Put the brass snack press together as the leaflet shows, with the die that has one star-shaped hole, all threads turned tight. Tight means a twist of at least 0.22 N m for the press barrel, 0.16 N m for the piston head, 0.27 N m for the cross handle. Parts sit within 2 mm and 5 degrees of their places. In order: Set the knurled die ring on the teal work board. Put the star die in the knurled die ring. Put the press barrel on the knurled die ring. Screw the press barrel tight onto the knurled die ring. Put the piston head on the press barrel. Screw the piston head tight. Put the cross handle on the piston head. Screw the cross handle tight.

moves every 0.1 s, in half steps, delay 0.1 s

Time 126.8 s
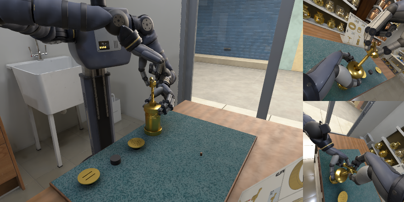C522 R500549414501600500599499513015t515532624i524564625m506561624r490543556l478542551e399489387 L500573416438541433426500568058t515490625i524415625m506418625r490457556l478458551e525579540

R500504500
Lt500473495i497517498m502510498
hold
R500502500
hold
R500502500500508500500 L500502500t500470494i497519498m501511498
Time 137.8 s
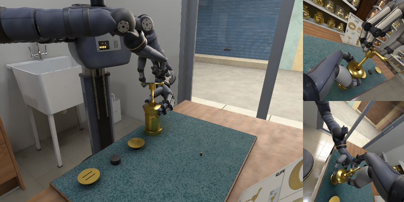C522 R499548415501600501582499557049t515514625i524578626m506578625r490540565l479539559e402500385 L500574416438540433426500568058t515489624i524415625m507418625r490457556l478458551e525579540

Rt500501500l500500501
R502500501500508500500
R502500501500524500500 Lt498469494i498519498
R500500500500536500500t500501500
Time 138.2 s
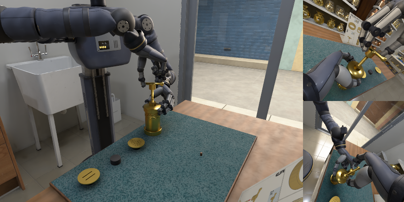C522 R499548415501600501586499550049t515515625i524578626m506579625r490540566l479539560e401499385 L500574416438540433426500568058t515489624i524415625m507418625r490457556l478458551e525579540

R502500501500540500500
R503500499498540499500m500499500e489468503
R503500499498538499500
R503500499500538500500
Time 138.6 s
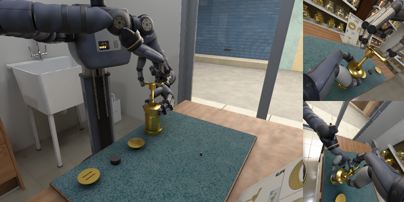C522 R499548415501600500597499523049t514515625i524578626m506579625r490540566l479539560e399493386 L500574416438540433426500568058t515489624i524415625m507418625r490457556l478458551e525580540

R503500499500540500500m500499500
R503500499500540500500
R502500501500540500500
R502500501500540500500
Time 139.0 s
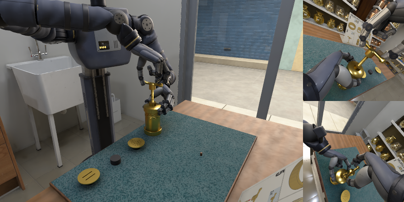C522 R500548415501600500600499494048t514515625i524578626m507579625r490540566l479539560e400489387 L500574416438540433426500568058t515489624i524415625m507418625r490457556l478458551e525580540

R503500499500540500500m499499500e520484506
R501500498500540500500
R501500498500540500500
R503500499500540500500
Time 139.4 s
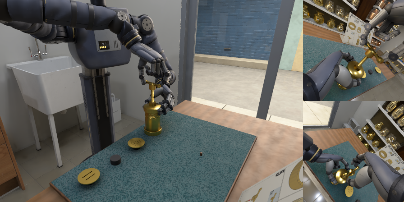C522 R500548415502600499594498465048t514515625i524578626m506578626r490540566l479539560e405487388 L500574416438540433426500568058t515489624i524415625m507418625r490457556l478458551e525579540

R503500499500540500500
R501500498500538500500e531486509
R501500498500538500500 Lt499469494
R501500498499540502500t502501500
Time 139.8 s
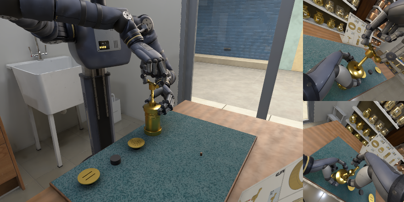C522 R500548415502600499580498439049t513514625i524578626m507579626r490540566l479539560e411485389 L500573415438540433427500568058t515489624i524414625m507418625r490457556l478458551e525579540

R501500498499540502500t503501500m499499499
R501500498500540500500t505502500
R501500498500540500500t506502500
R500500500500536500500t507502500e534492513
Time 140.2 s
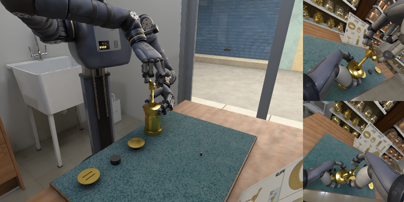C522 R501548415501600499559498419050t510514624i524578626m508579625r490540566l479539560e419484391 L500573415437540433427500568058t514489624i524414625m507418626r490457556l478458551e525579540

R500500500500526500500t509503500m497498500
R500500500499518502500t510503500
R500500500500496500500t511503500 L500500500500500500500
Rt511503500 Lt501470494i498520498m500513497
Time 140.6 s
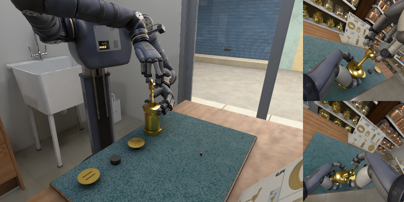C522 R501548415501600499552498414049t512514624i524578626m506579625r490540566l479539560e421483392 L500573415436540434428499569058t514489624i524414625m507417626r490457556l478458551e526579540

Rt511504500m498498500
hold
Rt510504500
R502500501500506500500t510504500m498498499
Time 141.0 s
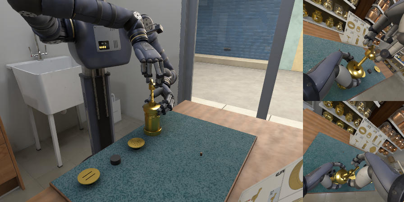C522 R501548415501600499553498416049t514514624i524578626m506578625r490540566l479539560e421483392 L500573415436540434428499569058t514489624i524414625m507417626r490457556l478458551e526579540

R502502501499520502500t510504500
R502502501499528502500t510504500m499498499
R502502501500520500500 Lt504470494i497519498
Rt510505500m499498500
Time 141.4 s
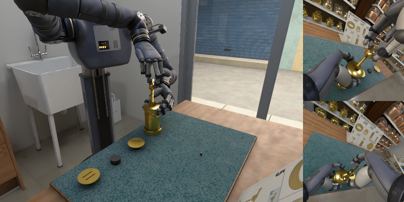C522 R501548415501600499543498410049t515514624i524578626m506578625r490540566l479539560e424483393 L499573416436540434428499570057t513488624i524415626m507418626r490457556l478458551e526579540

hold
hold
R502502501499488502500t510502500i500503500m498501500
R502502501499472502500m498502500 Lt504477497i498514499m500510498
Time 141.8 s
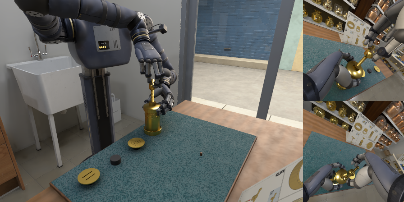C522 R501548415500600498546498411049t516515624i524579626m506578625r490540566l479539560e423483393 L499574416436540434428500570057t513488624i524415626m507418625r490457556l478458551e527578540

R501500498500466500500t509501500m499503500e468500488 Lt501492500i499505500m500503500
R500496500501466498500t505500500 Lt499501500i500499500m500499500
R502484501500472500500 Lt499502500i500498500m500498500
R502474501500478500500t500499500m501500500 Lt499502500i500497500m500496500
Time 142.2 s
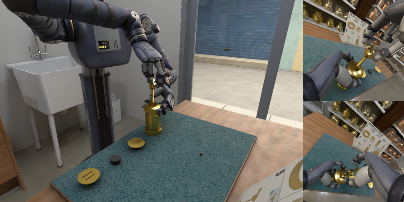C522 R501547415501600499566499425051t523515625i524581626m505581625r490540566l479539560e417483391 L500574415437540434427500569061t513491624i524413626m507416626r490457556l478458551e526579540

R502460501500488500500t497499500m501500500 Lt500503500i500496500m500496500
R493452501500494500500t493498500 L501496503t501512500i500489500m500488500r500502504l500502504
R469462495500492500500t493498500 L508494511t501510500i500492500m500491500r500501503l500501503
R443476493500486500500e427492489 L519494521t501506500i500498500m500495500r500502506l501502506
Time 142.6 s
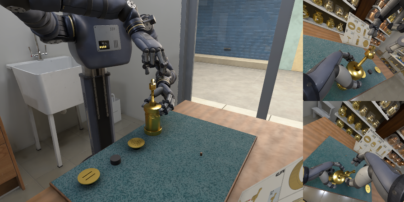C522 R498538415501600499572499431053t517513625i524581626m506581625r490540566l479539560e410480390 L501573416437540433427500568081t514501624i524404626m507406626r490458559l478460553e526578541

R423482487500482500500e404494491 L529490535t501500500r500501504l501500503
R414482487500478500500 L539486547r500500504l500500503
R413480489500478500500 L545484552r500500502l500500502
R416480488502478501500 L548486552r500500502
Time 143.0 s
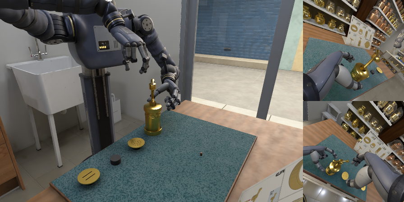C522 R481534412501600498582498443053t515513625i524581626m506581625r490540566l479539560e387481389 L509570426437540433427500568081t515501624i524405626m507405626r490459563l478460558e534572552

R429484490502482501500 L548486552r500500502
R443488493500486500500 L544486550r500500502l501500501
R460492495500490500500 L539488543r500501501
R477494497502492501500 L532490534r500501501
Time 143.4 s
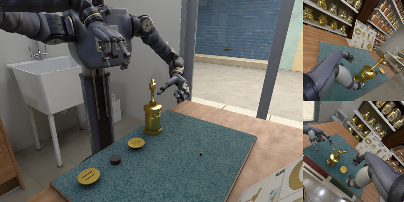C522 R468531411502600499588498453053t515513625i524581626m506581625r490540566l479539560e370486392 L519567436437540433427500568081t515501624i524405626m507405626r490459566l479460559e541561564

R490498497 L521494524
L513496514
L506498505
R500500500
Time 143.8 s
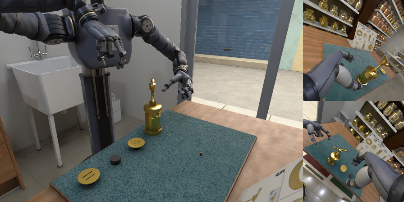C522 R466531410502600500589498454053t515513625i524581626m506581625r490540566l479539560e368486393 L522566440437540433427500569081t515501624i524405626m507405626r490460566l479460559e544556568

hold
hold
hold
hold
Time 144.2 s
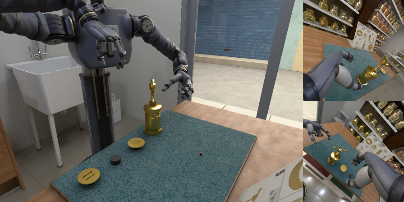C522 R466531410501600500589498454053t515513625i524581626m506581625r490540566l479539560e368486392 L522566440437540433427500569081t515501624i524405626m507405626r490460566l479460559e544556568

hold
hold
hold
hold
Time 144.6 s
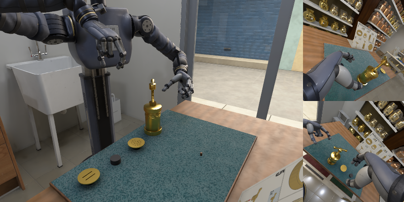C522 R466531410501600500589498454053t515513625i524581626m506581625r490540566l479539560e368486393 L522566440437540433427500569081t515501624i524405626m507405626r490460566l479460559e544556568

done
